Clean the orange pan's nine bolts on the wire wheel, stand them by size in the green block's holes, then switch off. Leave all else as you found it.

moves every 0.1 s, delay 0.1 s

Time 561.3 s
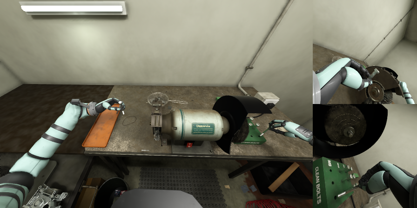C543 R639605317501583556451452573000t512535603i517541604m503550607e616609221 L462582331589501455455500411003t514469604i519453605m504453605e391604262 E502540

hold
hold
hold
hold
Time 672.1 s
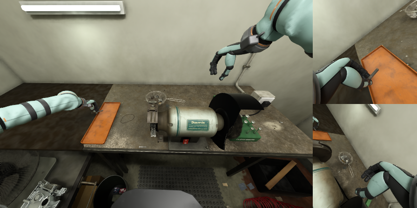C543 R553541337499600500473500596028t512519604i518560605m503560606e616535280 L403620366515599499512497401003t513468605i517453605m504452605e375555277 E502540

L523498483507500510500
L534496476509500514500
L543494470512501518500
L548494467514501520500
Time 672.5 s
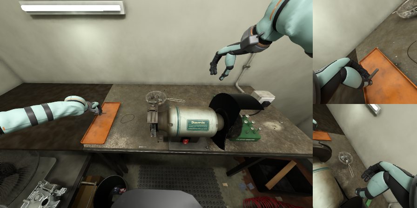C543 R553541337500600500473500596028t512519604i518560605m503560606e616535280 L412619359500600508512508401003t513468605i517453605m504452605e374555275 E502540

L549494467515500520500
L549495467515501519500
L549496466516502515500
L547497466516504509500e526539516
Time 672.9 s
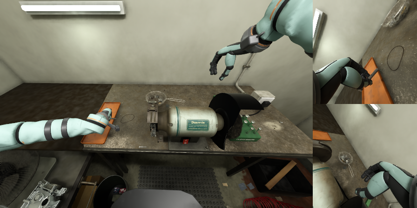C543 R553541337500600500473500596028t512519604i518560605m503560606e616535280 L433615346472591530504533406003t513468605i517453605m504452605e379566281 E502540

L544499466516507502500e522535509
L542501466516509496500e519532503
L541502466516511491500e517528500
L540503466517513488500e516523499
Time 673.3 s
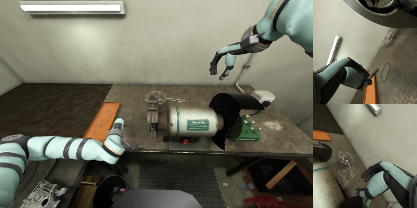C543 R553541337499600500473500596028t512519604i518560605m503560606e616535280 L453613332473579555494556417003t513468605i517453605m504452605e389583285 E502540

L538501465517513488500e517521500
L536498464515512489500e519520501
L532492465513511490500e520517502
L528488470510509492500
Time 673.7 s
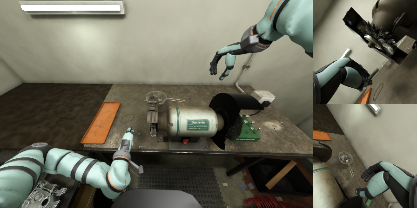C543 R553541337499600500473500596028t512519604i518560605m503560606e616535280 L471611317498565576493576435003t513468605i517453605m504452605e397594284 E502540

L525492481506506496500
L523497492504503498500
L518499498
L512500501
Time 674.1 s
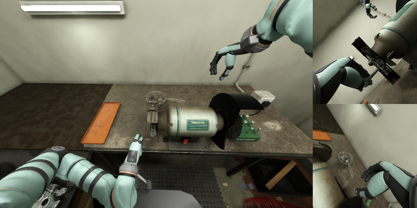C543 R553541337499600500473500596028t512519604i518560605m503560606e616535280 L483606309511555583494583445003t513468605i517453605m504452605e406601284 E502540

L506501501
L502501501
hold
hold
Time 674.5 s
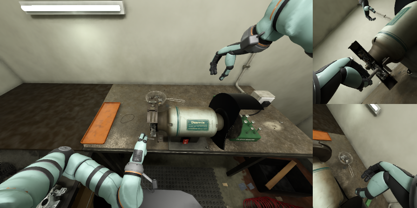C543 R553541337499600500473500596028t512519604i518560605m503560606e616535280 L487606310511555583494583445003t513468605i517453605m504452605e410603285 E502540

hold
Lm499505497
hold
hold
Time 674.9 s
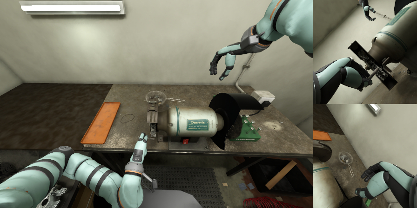C543 R553541337499600500473500596028t512519604i518560605m503560606e616535280 L487606310511555583494583445003t513468605i517453605m504453605e410603285 E502540

L498501499i500509497m500503499
hold
hold
hold
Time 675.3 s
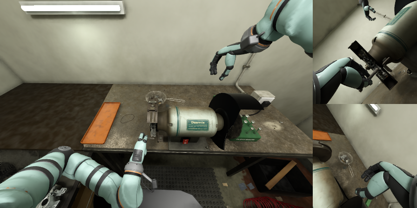C543 R553541337499600500473500596028t512519604i518560605m503560606e616535280 L486606310511555583494583445003t513468605i518453606m503453605e409603285 E502540

hold
hold
hold
hold
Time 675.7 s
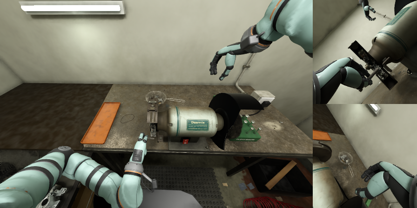C543 R553541337499600500473500596028t512519604i518560605m503560606e616535280 L486606310511555583494583445003t513468605i518453606m503453605e409603285 E502540

hold
hold
hold
hold
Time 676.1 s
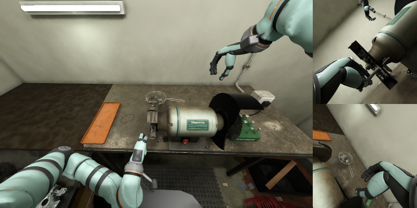C543 R553541337499600500473500596028t512519604i518560605m503560606e616535280 L486606310511555583494583445003t513468605i518453606m503453605e409603285 E502540

hold
hold
hold
hold
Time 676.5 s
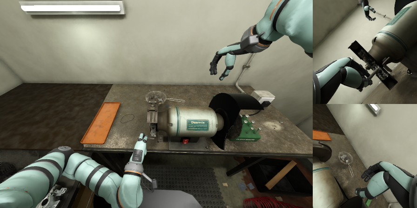C543 R553541337499600500473500596028t512519604i518560605m503560606e616535280 L486606310511555583494583445003t513468605i518453606m503453605e409603285 E502540

hold
hold
hold
hold
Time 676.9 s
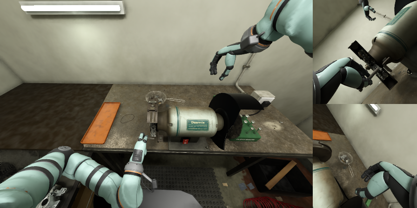C543 R553541337499600500473500596028t512519604i518560605m503560606e616535280 L486606310511555583494583445003t513468605i518453606m503453605e409603285 E502540

Lt501485494i499510496m501504498
hold
Lt501484494i499511496m501505498
L499501500e501494506
